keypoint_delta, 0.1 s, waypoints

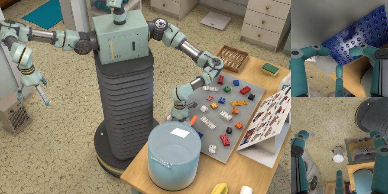R -526 1088 1048, 0 100 0, 96 0 28, 142, tips 0 -82 147, 71 41 147, -71 41 147. L 168 1381 1089, 5 100 -4, 79 -7 -61, 47, tips 0 32 132, 27 -16 132, -27 -16 132. Base. Camera 1426, -1 73 69, 100 1 0

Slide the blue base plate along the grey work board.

R501500500499501500499501500 L500501498506499497497500500t500500500i500500500m500500500 B500499499
